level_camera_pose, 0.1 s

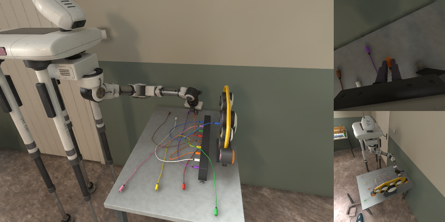R 177 708 1180, 21 87 45, 91 0 -42, 11. Base. Camera 1517, -2 50 86, 100 3 0
R544677545521587545591500458011 B500500500

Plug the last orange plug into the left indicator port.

R546676544528587541583500444000
